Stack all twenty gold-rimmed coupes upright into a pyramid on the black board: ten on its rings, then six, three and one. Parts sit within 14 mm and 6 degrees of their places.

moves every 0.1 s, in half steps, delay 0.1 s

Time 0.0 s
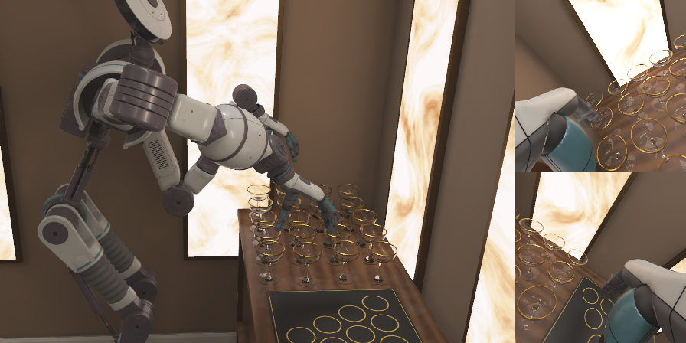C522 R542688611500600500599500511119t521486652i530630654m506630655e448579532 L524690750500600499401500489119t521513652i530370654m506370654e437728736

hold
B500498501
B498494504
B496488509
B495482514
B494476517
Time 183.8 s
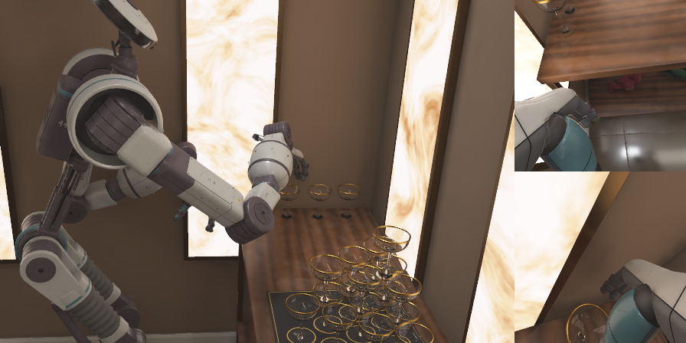C522 R540718758501600500564499577119t521488652i530628654m506628654e503694629 L452746723469586460419454463119t521514652i530370654m506370654e343727717

R498550498t500511501i500492500m500492500
R500538498t500511500i500491500m500490500
R500522500t500510500i500491500m500489500
Rt500510500i500491500m500489500
Rt500511500i500490500m500489500
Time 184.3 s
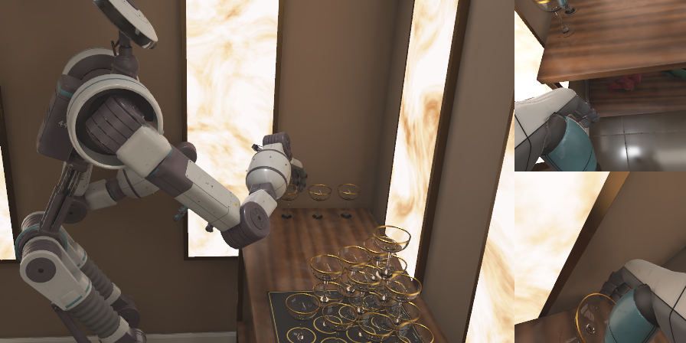C522 R540728758500600500564500577088t522505653i530614655m506614654e500697627 L452746723469586460419454463119t521514652i530370654m506370654e343727717

Rt500504500i500489500m500490500
Rt500499500i500500501m500501500
Rt500504500i500499500m500503500
R500498500t500511500i500497500m500501500
R500484500i500494500
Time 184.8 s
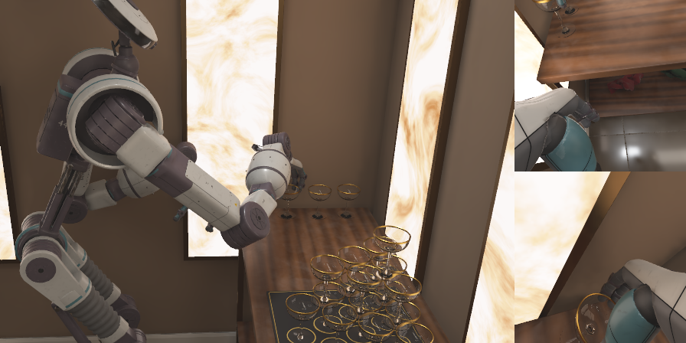C522 R540727758500600500564499577077t522510653i530608655m506608654e500697627 L452746723469586460419454463119t521514652i530370654m506370654e343727717

R500466498t501511500i500491500m500495500e516486500
R502444488500498500500i499490500
R506432473
R509424449t501511499
R510428429
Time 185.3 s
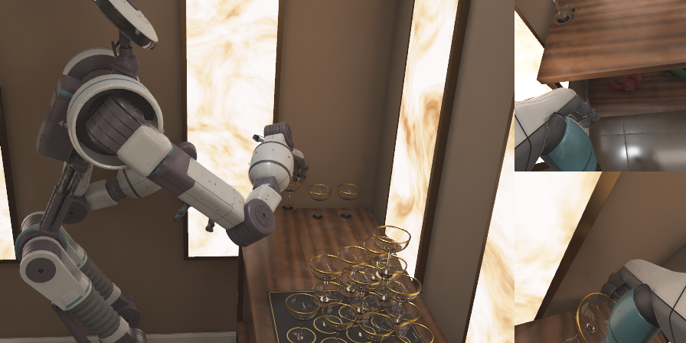C522 R540715754501600501563499577074t522512654i530607655m506606655e503694626 L453746723469586460419454463119t521514652i530370654m506370654e343727717

R514434413
R514442407e524486429
R515450403498498502500e523486422
R515452401e519486420
R516456399
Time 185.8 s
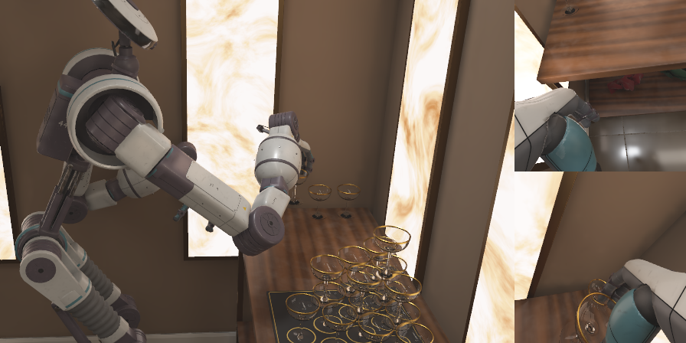C522 R544699731501600501563499578074t522512653i530607655m506606655e509691608 L452746723469586460419454463119t521514652i530370654m506370654e343727717

R516458397
R516462397498498500500
R516462397
R516464397500498502500
R516466395500498502500
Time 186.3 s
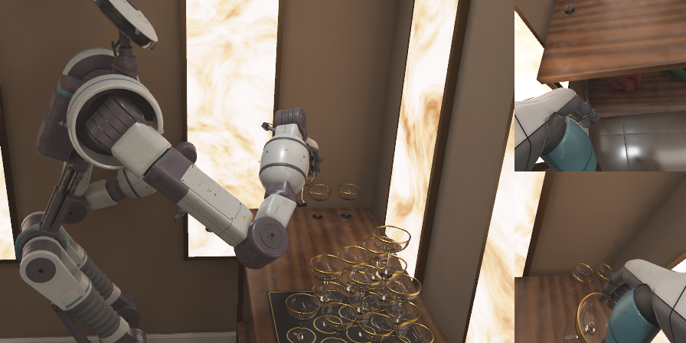C522 R548689704501600501562499578074t522512653i530607655m506606655e511689586 L452746723469586460419454463119t521514652i530370654m506370654e343727717

R516468395e496474409
R516468395498498502500
R516468395
R516470395
R516468395500498500500
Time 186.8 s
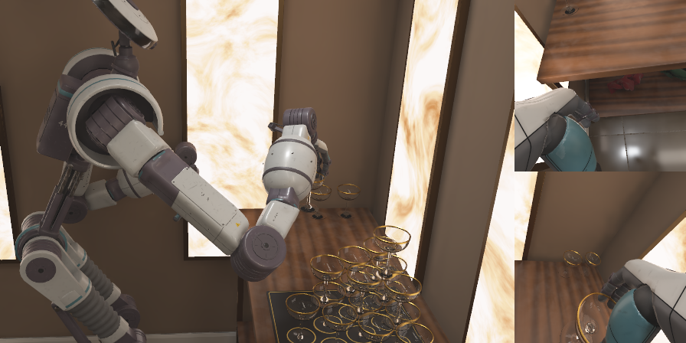C522 R552680676500600500561499579074t522512653i530607655m506606655e509683562 L452746723469586460419454463119t521514652i530370654m506370654e343727717

R516468395
R516468395498498500500
R516468397498498502500
R516470397
R516470397
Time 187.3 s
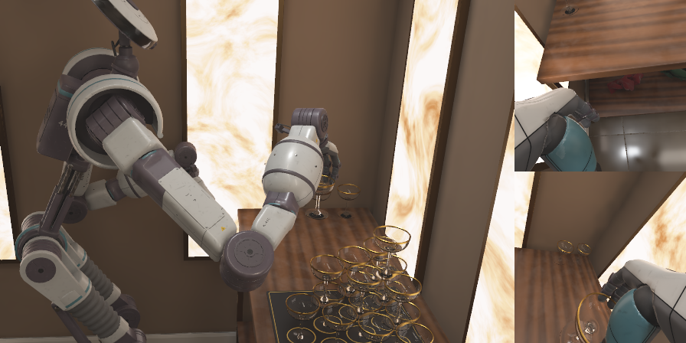C522 R556671649500600501559499580074t522512653i530607655m506606655e502674539 L452746723469586460419454463119t521514652i530370654m506370654e343727717

R516470395498498500500
R516470395
R516470397
R514472397500498502500
R514474395
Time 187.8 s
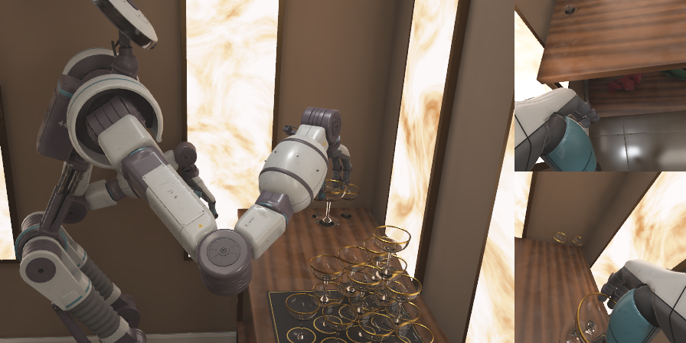C522 R560663621501600500559499581074t522512653i530607655m506606655e491663518 L452746723469586460419454463119t521514652i530370654m506370654e343727717

R516474395
R516476395
R516480393
R514486395498498500500t500511500i500491500m500497499
R514492399
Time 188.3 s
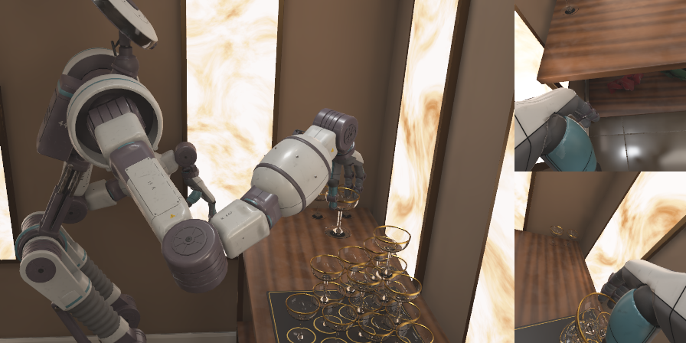C522 R564657593500600501558499581074t522512653i530607655m506606655e477650501 L452746723469586460419454463119t521514652i530370654m506370654e343727717

R514504413
R511514431
R508520457
R503522476498500502500
R501514492
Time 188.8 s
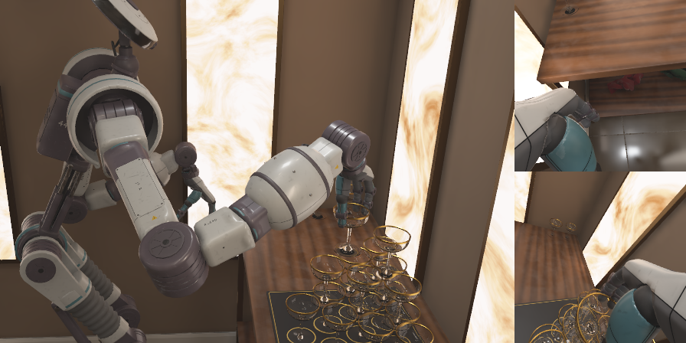C522 R567660574501600501557499582074t521512653i530607655m506606654e467649495 L452746723469586460419454463119t521514652i530370654m506370654e343727717

hold
hold
hold
R504514499
R509528495
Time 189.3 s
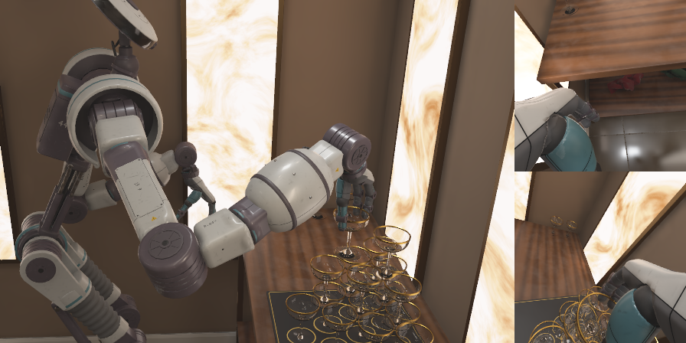C522 R567661574500600500557500582074t521512653i530607655m506606654e467649495 L452746723469586460419454463119t521514652i530370654m506370654e343727717

R509534495
R507526495
R504520497
R502512500
R500506502
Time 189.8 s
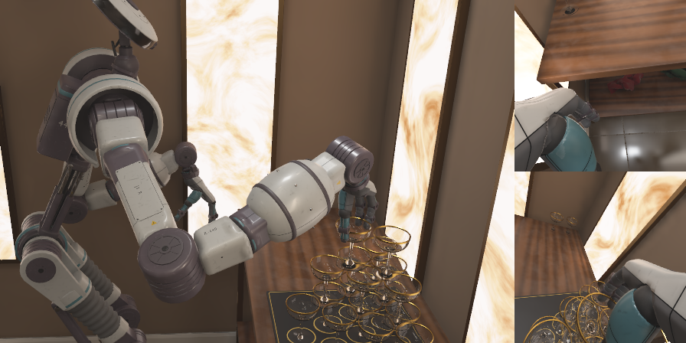C522 R569668573500600500557500582074t521512653i530607655m506606654e466653496 L453746723469586460419454463119t521514652i530370654m506370654e343727717

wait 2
Rt501509500i500494500m500498500
R500502500t500503500i500498500m500499500
Rt500499500i500501500m500501500
hold
Rt500499500i500501500m500501500
Ri500501500m500502500
Rt500497500i500503500m500503500
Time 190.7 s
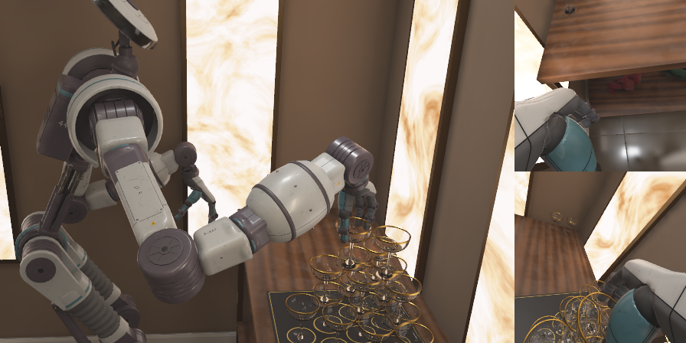C522 R569669573500600500557500582077t521510653i530608655m505607654e466653496 L452746723469586460419454463119t521514652i530370654m506370654e343727717

R500498500t500492500i500506500m500507500
R500496500t501490500i500509500m500509500
R500492500t501489500i500510500m500511500
R500478502t501489500i500511500m500511500
R499462504t500490499i500509499m500511500
